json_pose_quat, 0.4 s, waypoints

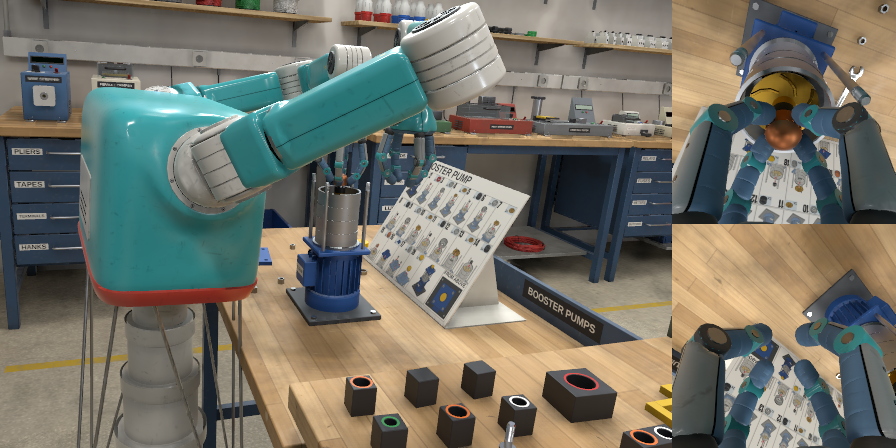R 360 -219 309, -1 0 -100, 11 99 0, 28, tips 0 -21 123, 21 0 123, 0 21 123, -20 0 123. L 339 -29 268, -1 0 -100, -84 54 1, 22, tips 0 17 123, 18 0 123, 0 -18 123, -18 0 123. Base. Camera -183 -1047 498, 44 86 -27, 90 -44 7
{"right": {"position": [0.360, -0.219, 0.309], "rotation": [0.006, -0.054, -0.999, 0.000], "gripper": 0.028, "thumb": [0.000, -0.021, 0.123], "index": [0.021, 0.000, 0.123], "middle": [0.000, 0.021, 0.123], "ring": [-0.020, 0.000, 0.123]}, "left": {"position": [0.339, -0.029, 0.268], "rotation": [0.003, 0.478, -0.878, -0.001], "gripper": 0.022, "thumb": [0.000, 0.017, 0.123], "index": [0.018, 0.000, 0.123], "middle": [0.000, -0.018, 0.123], "ring": [-0.018, 0.000, 0.123]}, "base": [0.000, 0.000, 0.000]}

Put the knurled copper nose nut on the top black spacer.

{"right": {"position": [0.360, -0.219, 0.310], "ring": [-0.021, 0.000, 0.123]}, "left": {"position": [0.338, -0.029, 0.270], "rotation": [0.004, 0.697, -0.717, 0.000], "gripper": 0.030, "thumb": [0.000, 0.021, 0.123], "index": [0.021, 0.000, 0.123], "middle": [0.000, -0.022, 0.123], "ring": [-0.022, 0.000, 0.123]}}
